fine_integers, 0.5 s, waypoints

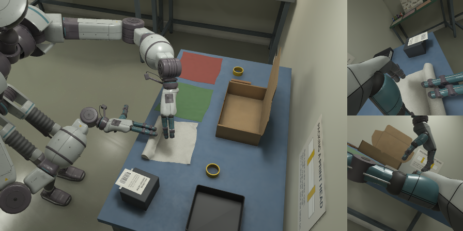R 673 -10 813, 55 7 -83, 84 -3 55, 119, tips 154 1 39, 37 177 120, 7 193 122. L 819 5 951, 1 -1 -100, -36 93 -2, 105, tips 21 5 153, 30 -121 155, 6 -121 155. Base. Camera 1096 -807 1939, -20 65 -74, 96 29 0
67343,-1000,81254,19266,19061,6487,11900,15405,117,3883,3736,17724,11958,670,19301,12212,81878,504,95067,-5756,30832,-239,10518,2137,482,15336,2952,-12077,15487,582,-12075,15452,0,0,0

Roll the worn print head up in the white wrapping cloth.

67343,-1000,80454,19283,19098,6468,11900,15440,127,3804,3732,17651,12028,577,19219,12275,79293,-1317,93067,-1367,31424,-164,10466,2145,470,15340,2946,-12071,15490,585,-12097,15452,-35,-41,-3
